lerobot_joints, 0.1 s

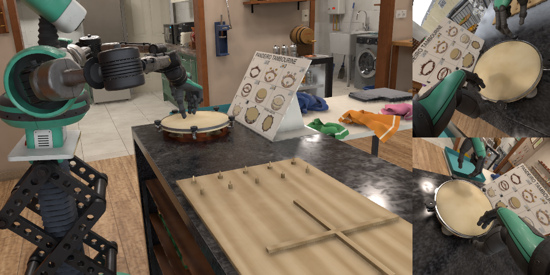R joints 108 47 -101 118 80 -49 27, 452 -24 111, 4 2 -100, 64 77 4, 37, tips 15 21 124, 24 73 126, 7 73 125, -9 40 65, -22 39 59. L joints 125 77 -120 117 98 -48 -3, 468 234 111, 1 -3 -100, -76 65 -3, 37, tips 16 -21 124, 24 -73 125, 7 -73 125, -10 -40 66, -22 -39 59. Torso joints 283. Base. Camera 258 -1365 444, 18 94 -30, 98 -20 -6
{"right_j1.pos": 107.8, "right_j2.pos": 47.2, "right_j3.pos": -100.6, "right_j4.pos": 118.3, "right_j5.pos": 79.6, "right_j6.pos": -48.8, "right_j7.pos": 26.9, "right_grip.pos": 39, "right_thumb_x.pos": 15.2, "right_thumb_y.pos": 20.7, "right_thumb_z.pos": 124.2, "right_index_x.pos": 24.1, "right_index_y.pos": 72.9, "right_index_z.pos": 125.6, "right_middle_x.pos": 6.7, "right_middle_y.pos": 72.5, "right_middle_z.pos": 125.3, "right_ring_x.pos": -9.5, "right_ring_y.pos": 40.3, "right_ring_z.pos": 65.4, "right_little_x.pos": -21.5, "right_little_y.pos": 39.3, "right_little_z.pos": 59.4, "left_j1.pos": 125.3, "left_j2.pos": 76.6, "left_j3.pos": -119.8, "left_j4.pos": 117.2, "left_j5.pos": 98.5, "left_j6.pos": -48.4, "left_j7.pos": -3.1, "left_grip.pos": 39, "left_thumb_x.pos": 15.6, "left_thumb_y.pos": -20.7, "left_thumb_z.pos": 124.2, "left_index_x.pos": 24.3, "left_index_y.pos": -72.7, "left_index_z.pos": 124.9, "left_middle_x.pos": 6.6, "left_middle_y.pos": -73.0, "left_middle_z.pos": 125.3, "left_ring_x.pos": -9.5, "left_ring_y.pos": -40.0, "left_ring_z.pos": 65.7, "left_little_x.pos": -21.7, "left_little_y.pos": -38.8, "left_little_z.pos": 59.2, "t1.pos": 282.8, "forward.pos": 0.0, "left.pos": 0.0, "turn_left.pos": 0.0}

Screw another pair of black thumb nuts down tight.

{"right_j1.pos": 108.2, "right_j2.pos": 45.6, "right_j3.pos": -99.7, "right_j4.pos": 116.4, "right_j5.pos": 90.8, "right_j6.pos": -46.9, "right_j7.pos": 10.1, "right_grip.pos": 38, "right_thumb_x.pos": 15.3, "right_thumb_y.pos": 20.2, "right_thumb_z.pos": 124.1, "right_index_x.pos": 24.1, "right_index_y.pos": 72.7, "right_index_z.pos": 125.6, "right_middle_x.pos": 6.7, "right_middle_y.pos": 72.5, "right_middle_z.pos": 125.4, "right_ring_x.pos": -9.5, "right_ring_y.pos": 39.7, "right_ring_z.pos": 64.7, "right_little_x.pos": -21.5, "right_little_y.pos": 38.6, "right_little_z.pos": 59.6, "left_j1.pos": 129.8, "left_j2.pos": 73.7, "left_j3.pos": -123.8, "left_j4.pos": 121.8, "left_j5.pos": 78.5, "left_j6.pos": -50.3, "left_j7.pos": 31.9, "left_grip.pos": 39, "left_thumb_x.pos": 15.9, "left_thumb_y.pos": -20.3, "left_thumb_z.pos": 124.1, "left_index_x.pos": 24.2, "left_index_y.pos": -72.7, "left_index_z.pos": 124.9, "left_middle_x.pos": 6.6, "left_middle_y.pos": -73.0, "left_middle_z.pos": 125.4, "left_ring_x.pos": -9.5, "left_ring_y.pos": -40.0, "left_ring_z.pos": 65.6, "left_little_x.pos": -21.4, "left_little_y.pos": -38.7, "left_little_z.pos": 58.7, "t1.pos": 280.4, "forward.pos": 0.1, "left.pos": 0.0, "turn_left.pos": 0.0}
